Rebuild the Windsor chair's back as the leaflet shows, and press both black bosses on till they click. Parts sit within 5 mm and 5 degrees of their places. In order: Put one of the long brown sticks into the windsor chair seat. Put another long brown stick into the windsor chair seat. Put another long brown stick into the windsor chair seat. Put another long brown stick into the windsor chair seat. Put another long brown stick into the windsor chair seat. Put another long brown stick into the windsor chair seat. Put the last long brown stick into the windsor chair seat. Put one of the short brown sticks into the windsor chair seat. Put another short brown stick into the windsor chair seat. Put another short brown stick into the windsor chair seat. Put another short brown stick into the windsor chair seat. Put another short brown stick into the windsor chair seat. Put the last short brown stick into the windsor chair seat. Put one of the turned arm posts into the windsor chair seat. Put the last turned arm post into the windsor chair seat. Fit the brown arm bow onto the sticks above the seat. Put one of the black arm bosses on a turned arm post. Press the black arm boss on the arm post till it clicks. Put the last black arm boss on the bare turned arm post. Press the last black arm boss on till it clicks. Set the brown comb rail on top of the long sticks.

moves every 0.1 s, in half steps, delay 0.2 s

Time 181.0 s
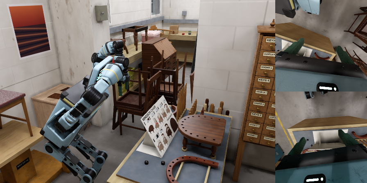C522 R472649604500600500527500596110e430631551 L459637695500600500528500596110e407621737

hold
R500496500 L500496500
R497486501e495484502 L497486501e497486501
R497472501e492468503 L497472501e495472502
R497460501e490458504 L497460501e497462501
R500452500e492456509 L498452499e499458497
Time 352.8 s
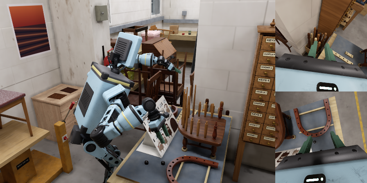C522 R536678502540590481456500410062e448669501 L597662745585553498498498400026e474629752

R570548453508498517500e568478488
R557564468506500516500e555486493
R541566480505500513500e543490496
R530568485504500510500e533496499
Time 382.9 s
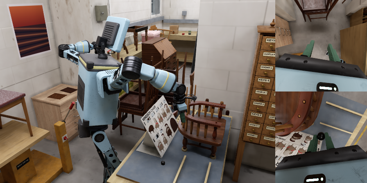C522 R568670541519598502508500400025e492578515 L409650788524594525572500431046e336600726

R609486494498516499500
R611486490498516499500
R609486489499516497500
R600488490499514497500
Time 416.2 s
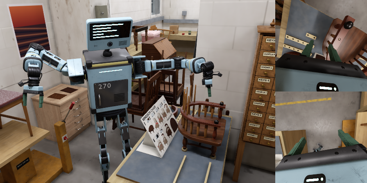C522 R331652561491594467404500527110e310582649 L630668627516599497479501402050e583623692

L457526549500464506500
L461528542500464506500
L463530536500464504500
L464532535500464504500e486514533
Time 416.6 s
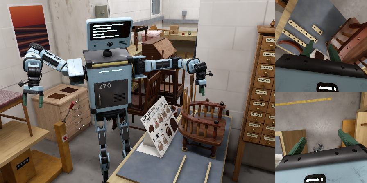C522 R331652561491594467404500527110e310582649 L619674641513599501510500401050e578627708

L464532533500466506500e487516531
L464534533500466506500
L464536535498466504500
L459548541500466504500
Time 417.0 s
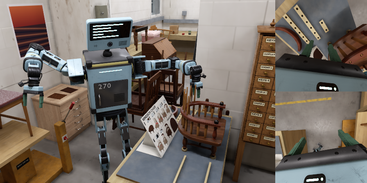C522 R331652561491594467404500527110e310582649 L612679647509599504533500406050e576629714

L460544544498464506500
L460550553498464506500
L456560562496466505500e459514556
L456564568497468503500e450518561
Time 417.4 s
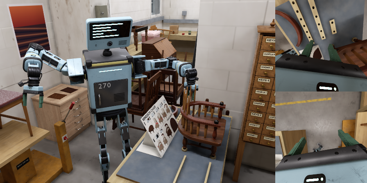C522 R331652561491594467404500527110e310582649 L602691658505600505560501420050e569631726

L457566571497468503500e446518560
R500500500 L457566571497468503500e444514556
L457566571497468503500e443512554
L457568571497468503500e440512549
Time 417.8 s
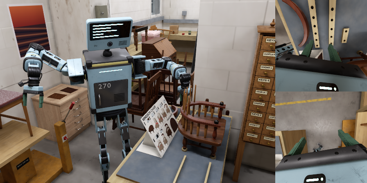C522 R331652561491594467404500527110e310582649 L592705673502600503578500438050e557635739

L459568567497470503500e443512543
L467566553498476504500e460508527
L484558528e493494506
L496542509500496500500e514488493
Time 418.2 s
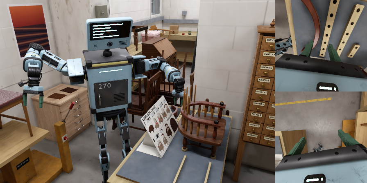C522 R330652561491594467404500527110e310582649 L583720688500600502590501456050e546637747

L500520500e511492494
hold
hold
hold
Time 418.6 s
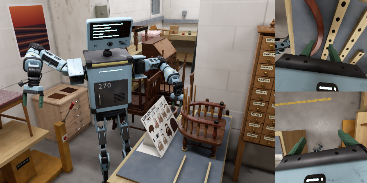C522 R331652561491594468404500527110e310582649 L582726689500600502591501458050e548636746

hold
hold
hold
L496516498
L494532498499502502500
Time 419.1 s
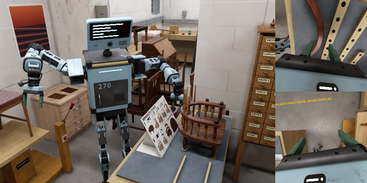C522 R331652561491594467404500527110e310582649 L582726689500600502591501458050e548636746

L496540500
L497544501
L498542499e506520492
L500534500
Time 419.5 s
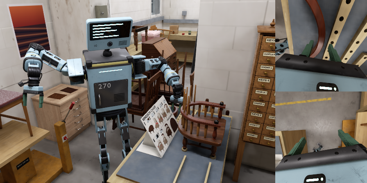C522 R331652561491594467404500527110e310582649 L581734689499600501590501457050e550638744

L500520500
L500506500
hold
L500498500500500500460
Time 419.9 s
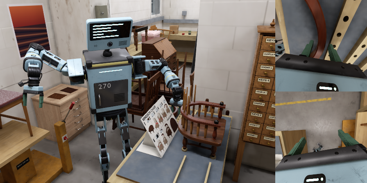C522 R331652561491594467404500527110e310582649 L581739689499600501590501457050e551640743

L500500500500500500460
L500500500500500500460
L500500500500500500470
hold
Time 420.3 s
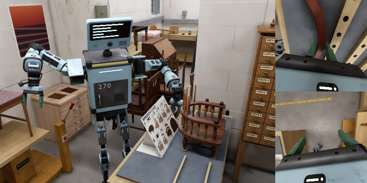C522 R331652561491594467404500527110e310582649 L581739689499600501590501457024e551640743

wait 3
L500474500
L501448498500502500500
L500426494500512500500e487470514
L503410484500524500500e491468511
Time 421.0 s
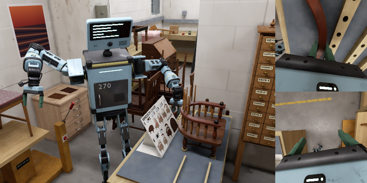C522 R331652561491594467404500527110e310582649 L581735689499600501590501457023e550638744

L506400474500538500500e500466504
L510398467500550500500e507468499
L511398463502554501500e515472491
L511398463502554501500e518478488
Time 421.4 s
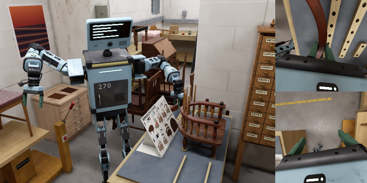C522 R331652561491594467404500527110e310582649 L583715684500600501578501438023e549630746

L509398463500554500500e519482486
L506400461500554500500e522486483
L498400458500556500500e527490477
L493400454501556498500e531494472
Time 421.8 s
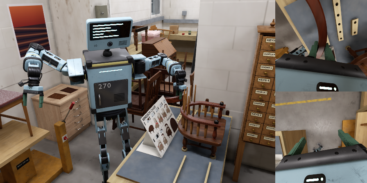C522 R331652561491594467404500527110e310582649 L585692676499600501546501411023e553626743

L485404453501558498500e536496465
L478408449502558501500e541492459
L471410446502556501500e544476453
L462414445502554501500e541460450
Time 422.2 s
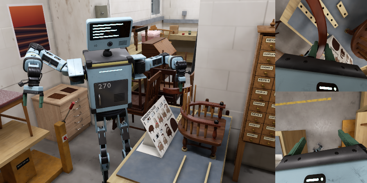C522 R331652561491594468404500527110e310582649 L583673667500600501509501400023e559625738

L455420442500554500500e538456446
L447426441500554500500e540466437
L443428439500552500500e543476423
L446434443499548502500e545494415
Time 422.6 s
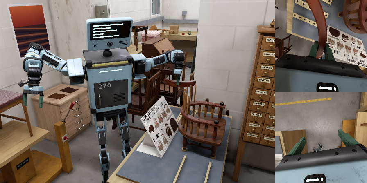C522 R331652561491594468404500527110e310582649 L574652652500600502462502408023e570616723

L463456460499534502500e533508432
L483478480500518500500
L489486489500510500500
L489486491500508500500e509502480
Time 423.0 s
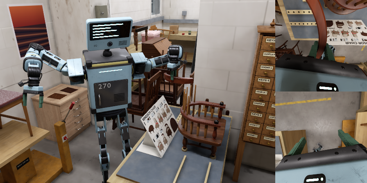C522 R331653561491594468404500527110e310582649 L564640641500600502435501424023e578617709

L489486489500508500500e506494481
L489488489500508500500e505494483
L491488490500508500500e505496483
L491488490500508500500e505496487
